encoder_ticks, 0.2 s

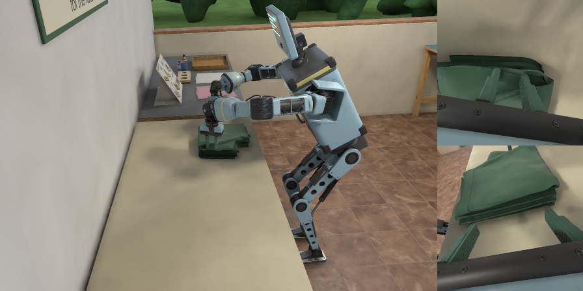R joints 96 57 -78 89 139 -59 -81, 535 -195 893, -1 88 -47, 100 1 0, 110. L joints 128 29 -111 84 98 -73 125, 587 171 866, 4 -1 -100, 96 -29 5, 33. Torso joints 380. Base. Camera 619 1917 1764, -3 -89 -46, -100 5 -3
3144,2693,1163,3062,3628,1375,1130,110,3507,2380,788,3002,3168,1218,3474,33,380,0,0,2048

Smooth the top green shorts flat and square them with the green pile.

3147,2693,1164,3062,3628,1374,1133,110,3510,2377,777,3000,3172,1228,3472,33,378,0,0,2048
